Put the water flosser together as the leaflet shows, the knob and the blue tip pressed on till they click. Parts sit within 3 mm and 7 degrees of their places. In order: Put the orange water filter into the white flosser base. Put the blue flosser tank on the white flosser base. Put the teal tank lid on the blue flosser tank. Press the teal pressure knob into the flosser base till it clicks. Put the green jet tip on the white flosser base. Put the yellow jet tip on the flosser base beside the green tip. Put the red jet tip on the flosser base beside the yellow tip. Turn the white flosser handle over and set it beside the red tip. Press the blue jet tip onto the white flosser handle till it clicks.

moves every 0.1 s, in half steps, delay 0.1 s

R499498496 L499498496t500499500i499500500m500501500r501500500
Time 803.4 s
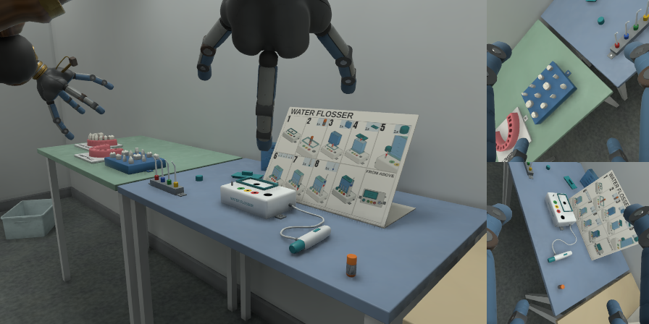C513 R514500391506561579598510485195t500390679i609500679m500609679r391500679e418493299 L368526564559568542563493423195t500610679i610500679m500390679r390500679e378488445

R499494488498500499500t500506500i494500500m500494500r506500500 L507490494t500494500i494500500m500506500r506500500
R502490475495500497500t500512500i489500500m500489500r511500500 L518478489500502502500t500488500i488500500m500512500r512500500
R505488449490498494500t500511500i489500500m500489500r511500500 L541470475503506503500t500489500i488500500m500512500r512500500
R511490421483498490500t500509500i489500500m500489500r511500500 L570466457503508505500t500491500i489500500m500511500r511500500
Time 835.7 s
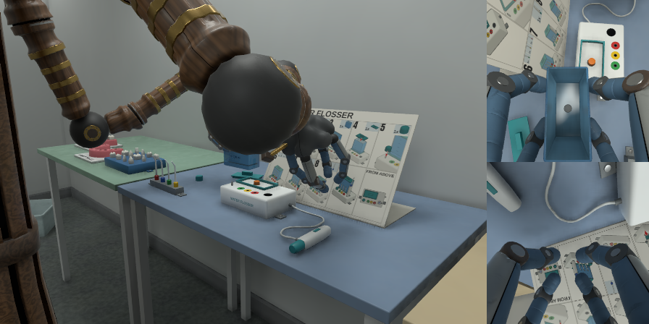C513 R552562470542587525532460586038t500471679i529500679m500529679r471500679e503507350 L498549533542583463496461408074t500547678i548499678m502453678r453501678e385537516

L542502398498512500500
L546506420498508500500
L536510447498504499500
L520512474498502499500
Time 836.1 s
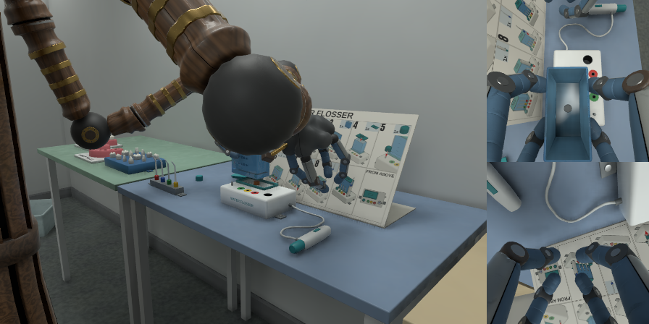C513 R552563470542587525532460586038t500471679i529500679m500529679r471500679e503507350 L506550511538583459489460409074t500547678i548499678m502453678r453501678e389536513

L506508492
L500502498m491513496r513491496
hold
hold
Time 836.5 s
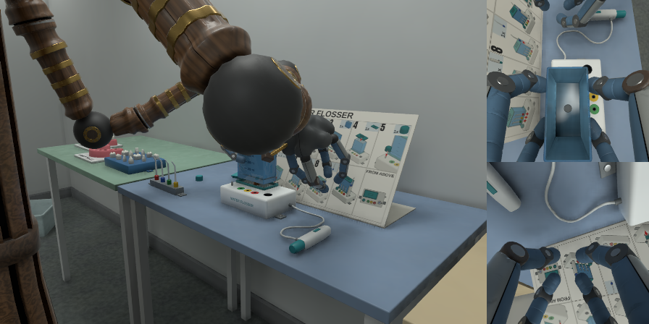C513 R552562470542587525532460586038t500471679i529500679m500529679r471500679e503507350 L510552507538582458488460409074t500547678i548499678m501453678r453501678e390536513

L499498502499500504500e510494516
L501498506496500509500
L504496507497498511500
L503498503496498509500
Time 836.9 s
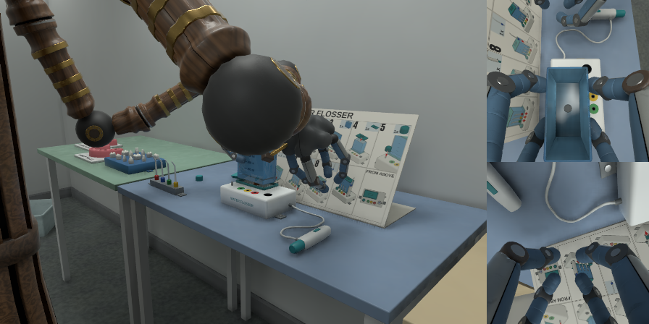C513 R552562470542587525532460586038t500471679i529500679m500529679r471500679e503507350 L510552507536583457490458410074t500547678i548499678m501453678r453501678e392535515

L500506502
L498512500t501490497m490513496
L502508500
L506502500
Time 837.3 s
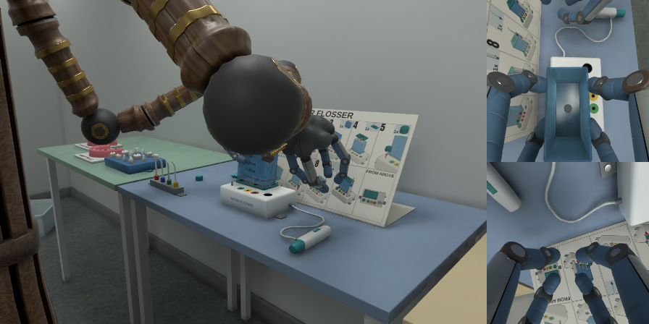C513 R552562470542587525532460586038t500471679i529500679m500529679r471500679e503507350 L511554508532584456492456410074t500547678i548499678m501453678r453501678e394534516

L500500500503500495500
L491502498504500491500
L487504497503500487500
L487504497503500487500
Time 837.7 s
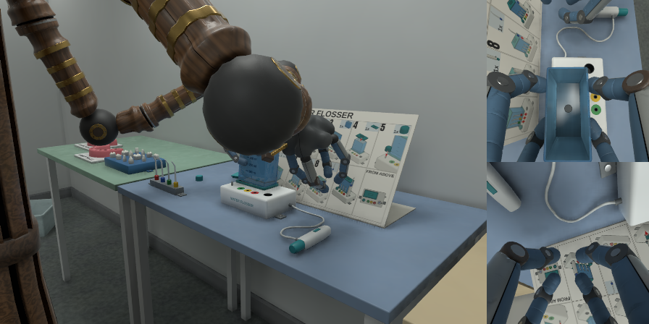C513 R552563470542587525532460586038t500471679i529500679m500529679r471500679e503507350 L511555508535584457491458410074t500547678i548499678m501453678r453501678e392535515

L489504499t501490497m490513495r513490496
L494504500501500498500
hold
hold
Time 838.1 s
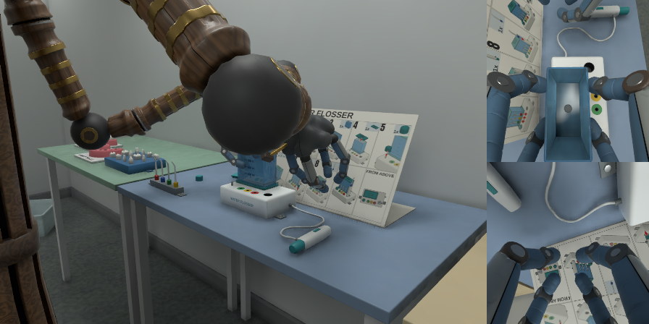C513 R552562470542587525532460586038t500471679i529500679m500529679r471500679e503507350 L510556507539582458488460409074t500547678i548499678m501453678r453501678e388537512

Lt501493498i489507497m493510497r510493497
Lt500498499i496503499m497503499r504497499
Lt500501500i501500500m500499500r499500500
L498500499t500501500i501500500m500499500
Lt500502500i502501500m499498500r498499500
Lt500502500i502501500m499497500r497499500
L498500500t500506500i506501500m498493500r493498500
Lt500509500i509501500m498490500r490498500
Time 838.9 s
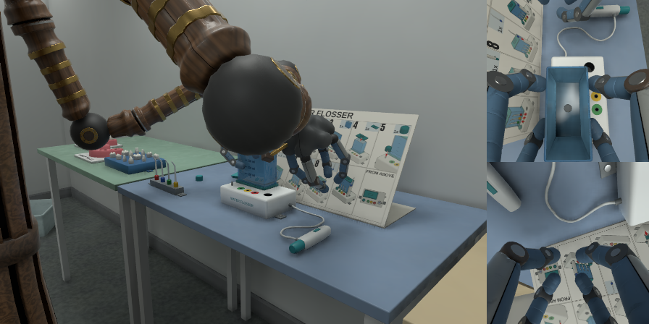C513 R552562470542587525532460586038t500471679i529500679m500529679r471500679e503507350 L510556507539582459488460409081t500551678i551499678m502450678r450502678e388537512

Lm499492501r493499501
Lt500504501i504501501
L496496501
L489484507
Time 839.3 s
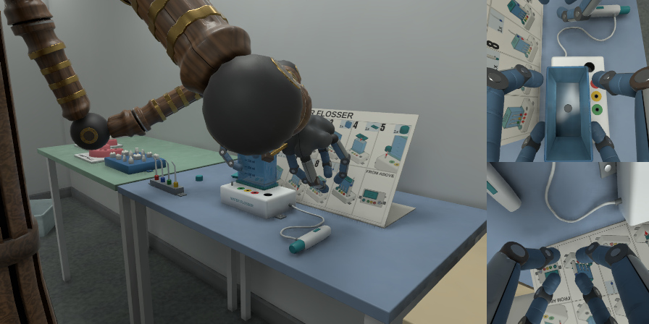C513 R552562470542587525532460586038t500471679i529500679m500529679r471500679e503507350 L510556507539582459488460409097t500559678i559500678m500442678r442500679e388537512

L483472515
L478458520
L475450525
L477458522
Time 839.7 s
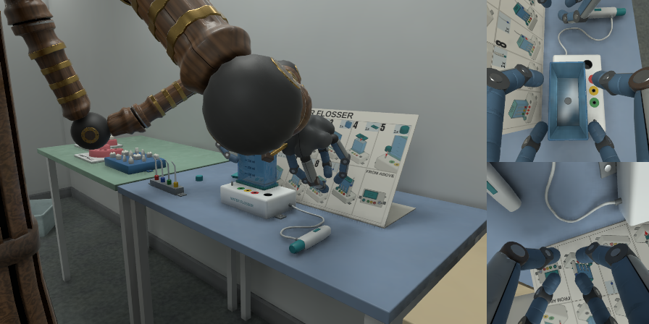C513 R552562470542587525532460586038t500471679i529500679m500529679r471500679e503507350 L506549511540582459488460409098t500559679i559500679m500441679r442500679e388536513

L483470515
L491484506
hold
hold
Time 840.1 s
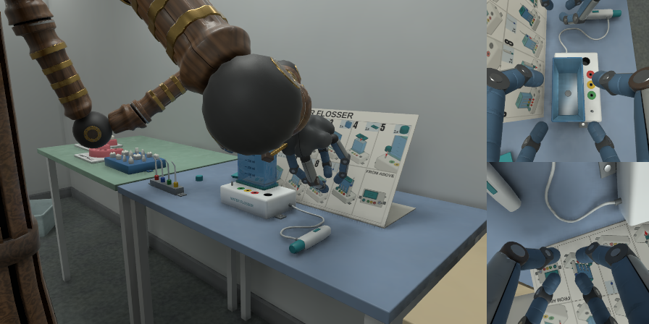C513 R552562470542587525532460586038t500471679i529500679m500529679r471500679e503507350 L504544514539582459488460409098t500559679i559500679m500441679r442500679e388536515

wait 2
R496494501 L496494501
R496484501e502484501 L496484501e501486504
R498470499e502468501 L498470499e499468504
R498456499e502458501 L498458499e501458504
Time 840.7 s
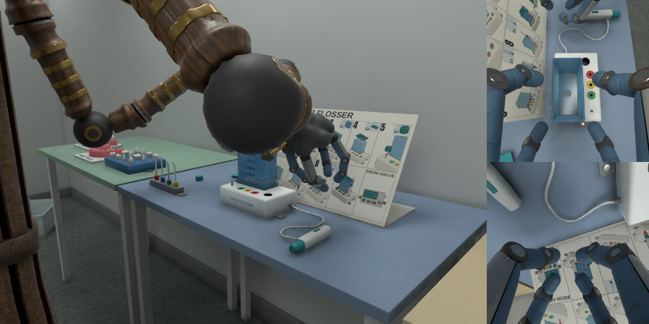C513 R552561470542587525532460586038t500471679i529500679m500529679r471500679e504506350 L504543514539582459488460409098t500559679i559500679m500441679r442500679e389535515

R498448499e505456503 L496448501e505456505
R498448500e505458503 L496448501e505456503
R496452501e503458503 L498454500e505458503
R496458501e502460501 L498458500e502458501
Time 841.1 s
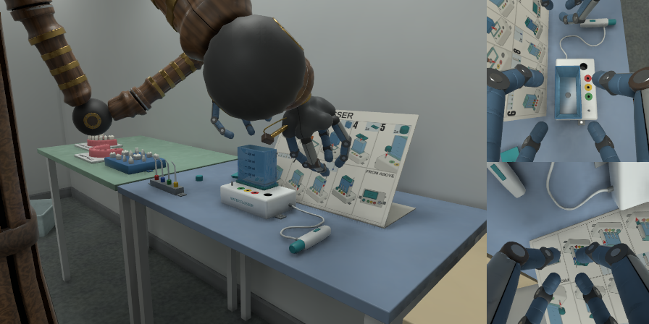C513 R552551470542587525532460586038t500471679i529500679m500529679r471500679e504496350 L504532513539582459488460409098t500559679i559500679m500441679r442500679e389525516

R498460500e500460502 L496460501e500458502
R498458500e500460502 L496460499e500458502
R496458501e500460502 L496460499e502458501
R496456501e502460501 L498456500e502458501
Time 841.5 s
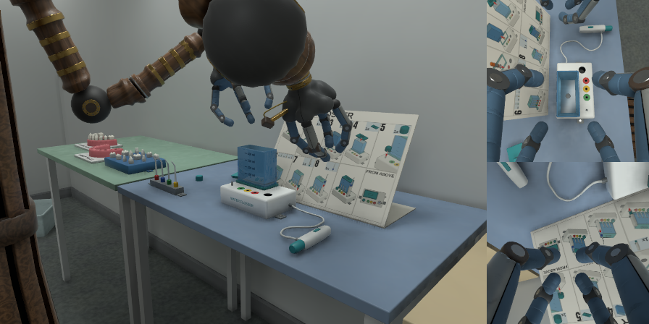C513 R552542470542587525532460586038t500471679i529500679m500529679r471500679e504487350 L504523513539582459488460409098t500559679i559500679m500441679r442500679e389516516

R498458499e502460501 L498458500e502458501
R498466499e500462502 L496466501e500460500
R496480501e499472502 L496480499e496470499
R496492501
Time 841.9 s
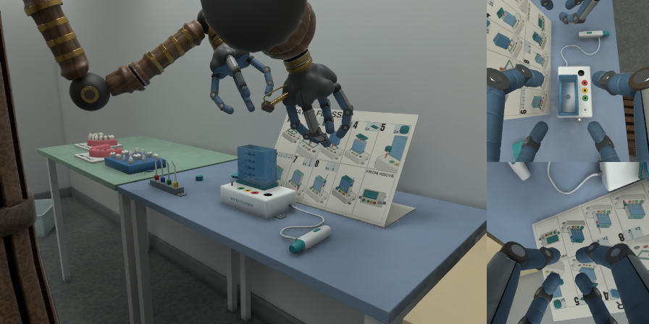C513 R552533470542587525532460586038t500471679i529500679m500529679r471500679e504478350 L504515514539582459488460409098t500559679i559500679m500441679r442500679e389507515

hold
L498498500
hold
hold
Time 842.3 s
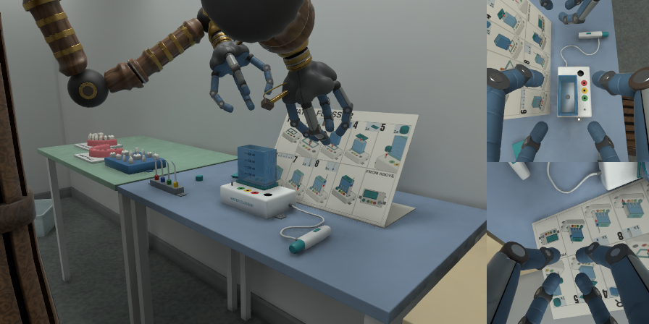C513 R552533470542587525532460586038t500471679i529500679m500529679r471500679e504477350 L504514513539582459488460409098t500559679i559500679m500441679r442500679e388506515

L495496505507506496500t500494500i495500500m500505500r505500500
L497496511519512493500t500489500i489500500m500510500r511500500
L498504523533522492500t500487500i487500500m500512500r512500500
L498514532546534488500t500487500i487500500m500512500r512500500
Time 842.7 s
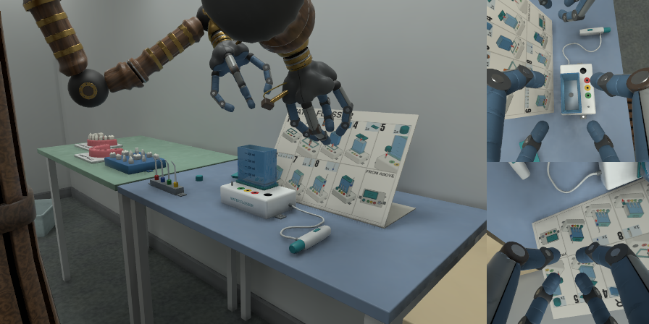C513 R552532470542587525532460586038t500471679i529500679m500529679r471500679e504477350 L504514515540584462483466407089t500554679i555500679m500445679r446500679e388506515

L497522538552542487500t500487500i487500500m500512500r512500500
L496528540554544486500t500487500i487500500m500512500r512500500
L494530543553548488500t500494500i488500500m500512500r512500500
L494532543551550491500t500494500i494500500m500505500r505500500
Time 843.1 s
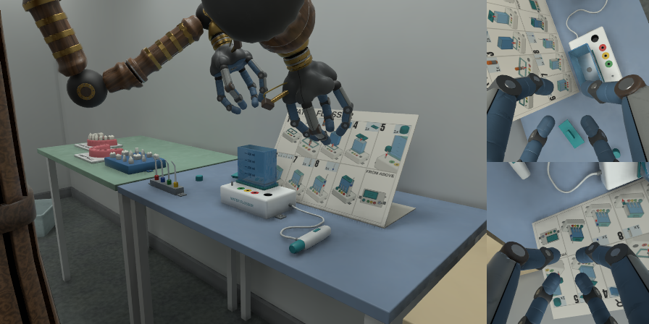C513 R552532470542587525532460586038t500471679i529500679m500529679r471500679e504477350 L504519524540590484454504411058t500537679i539500679m500460679r460500679e387506515

L495536545548552494500i496500500m500505500r505500500
L495538545544552495500t500496498i496500498m500503498r504500498
L497538546541554498500t500493497i489500496m500510496r510500496
L497538546537556501500t500501500i499500500m500502500r501500500
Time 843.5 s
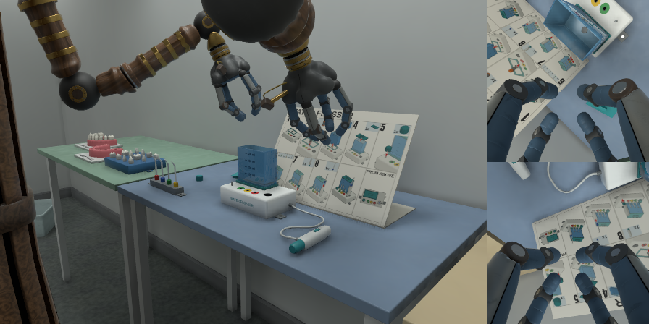C513 R552532470542587525532460586038t500471679i529500679m500529679r471500679e504477350 L503527534542591500425535444044t500531679i532500679m500467679r468500679e382508513

L496540549534556504500t500502501i502500501
L496542549532556504500
L497542546529556507500
L497542546525556510500
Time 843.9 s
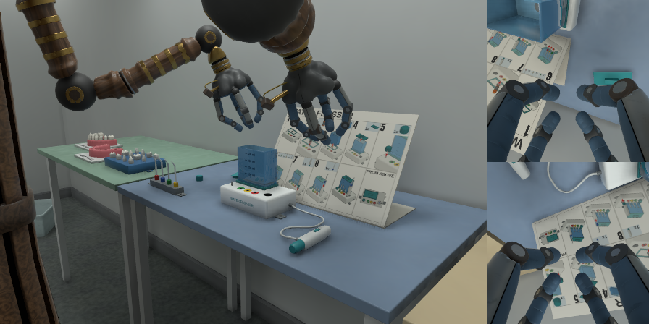C513 R552532470542587525532460586038t500471679i529500679m500529679r471500679e504477350 L503537545541591506409542491042t500531679i530500679m500470678r469500678e380508514

L496544549522558513500
L496546549520558513500
L498546548517558516500e519478559
L499546546515558519500
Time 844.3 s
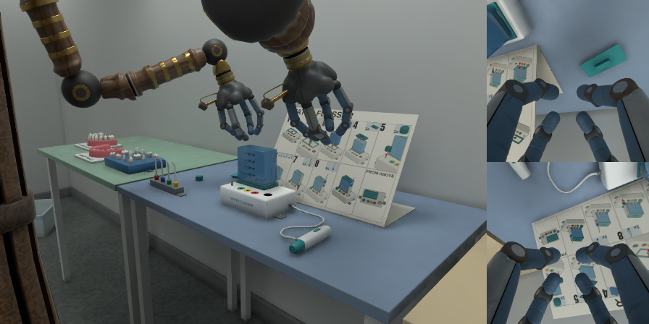C513 R552532470542587525532460586038t500471679i529500679m500529679r471500679e504477350 L503547556535593505413531538042t500531679i531500679m500469679r469500679e382506521

L497548546512556522500
L499550544508556525500
L500552541506554525500
L500556539505552526500
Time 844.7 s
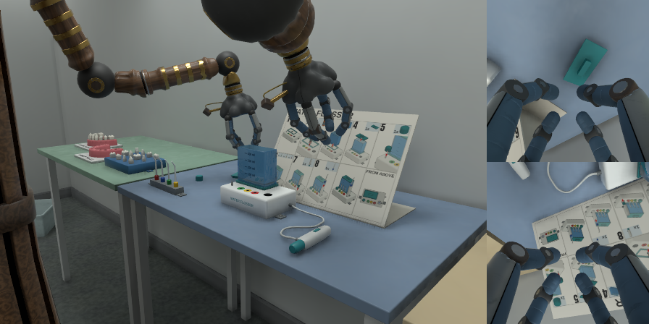C513 R552532470542587525532460586038t500471679i529500679m500529679r471500679e504477350 L503559566520598501435512575042t500531679i531500679m500469679r469500679e389499535

L498556533504546524500
L499550527503536520500
L500538516501522512500
L498526509499510504500
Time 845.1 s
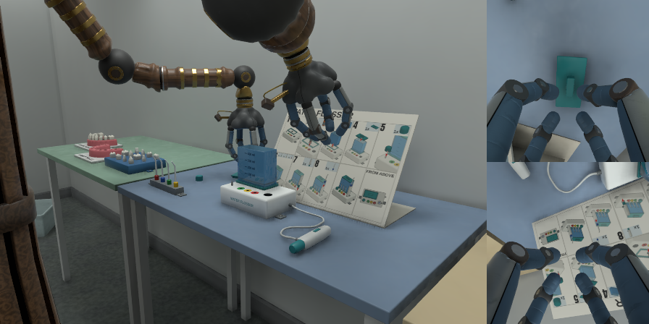C513 R552532470542587525532460586038t500471679i529500679m500529679r471500679e504477350 L503572573502600500463501593042t500531679i531500679m500469679r469500679e401489545

L496512501500502500500
L496502499
hold
hold
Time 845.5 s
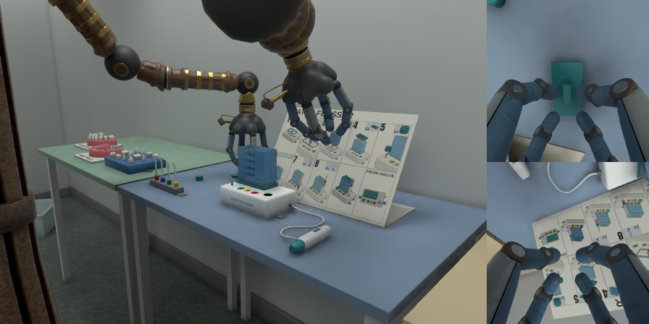C513 R552532470542587525532460586038t500471679i529500679m500529679r471500679e504477350 L503575574499600500468500595042t500531679i531500679m500469679r469500679e404487546

L498506499
L498516499
L496526499
L496530499501500498500
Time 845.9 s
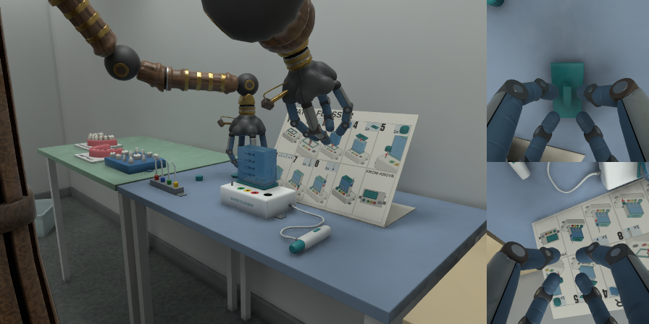C513 R552532470542587525532460586038t500471679i529500679m500529679r471500679e504477350 L503578574499600500467500595042t500531679i531500679m500469679r469500679e404487545

L496524499
L498516499
L498506500
hold
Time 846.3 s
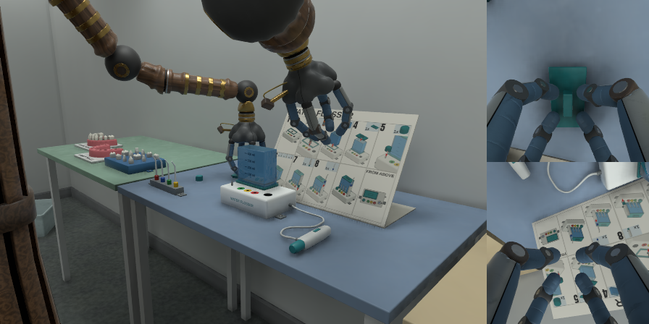C513 R552532470542587525532460586038t500471679i529500679m500529679r471500679e504477350 L503583574500600500467500595042t500531679i531500679m500469679r469500679e405487544

Lt500498500i498500500m500502500r502500500
Lt500492500i492500500m500508500r508500500
Lt500488500i488500500m500511500r512500500
Lt500488500i488500500m500512500r512500500
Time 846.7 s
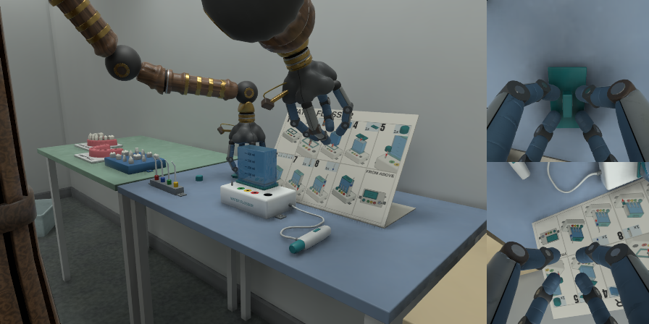C513 R552532470542587525532460586038t500471679i529500679m500529679r471500679e504477350 L503583574500600500467500595034t500527679i527500679m500473679r473500679e405487544

Lt500498500i497500499m500503499r503500499
Lt500496496i492500495m500508495r507500495
Lt500491493i486500491m499514491r513499491
Lt500489493i483501490m499516491r516499491
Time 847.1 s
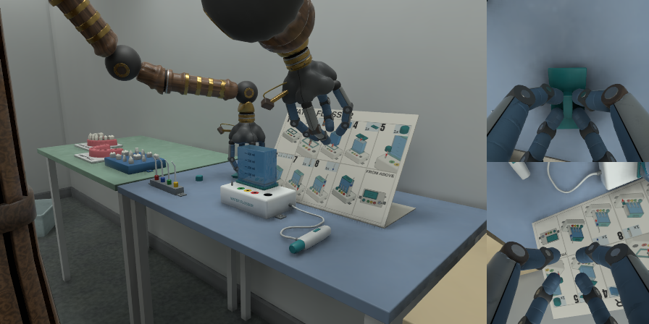C513 R552532470542587525532460586038t500471679i529500679m500529679r471500679e504477350 L503583574500600500467500595022t500521678i521499678m501480678r479501678e405487544

Lt500490495i485502492m499514493r514498493
Li487503493
Lm498512493
Li487504493r512497493
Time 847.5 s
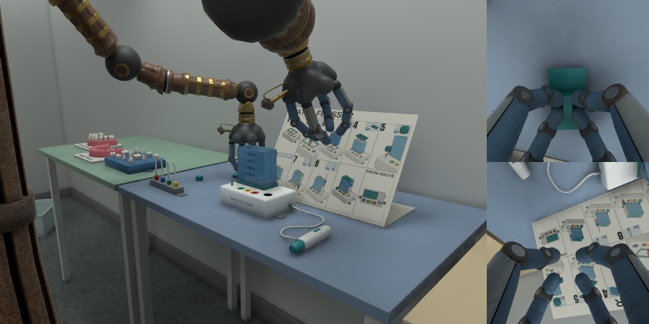C513 R552532470542587525532460586038t500471679i529500679m500529679r471500679e504477350 L503583574500600500467500595019t500520677i519498677m501481677r481502677e405487544

hold
L496496499
L498482499
L499464494i487505493m497512494
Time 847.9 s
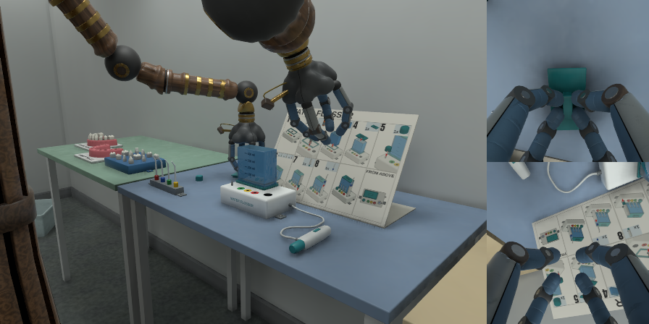C513 R552532470542587525532460586038t500471679i529500679m500529679r471500679e504477350 L503583574500600500467500595019t500520677i519498677m501481677r481502677e405487544

L499438480500502500500
L501418463500506500500
L502410444500510500500i487506493r512496494
L502412427500512500500e496502499
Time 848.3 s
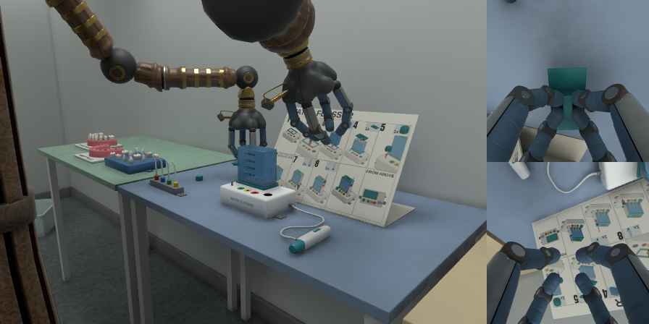C513 R552532470542587525532460586038t500471679i529500679m500529679r471500679e504477350 L504568568501600501470499595019t500520677i519499677m501481677r481502677e401489544

L505418416500514502500e505500497
L506424412500514502500e514500490
L507432405499516502500i487507493m496512494
L508438401498516500500
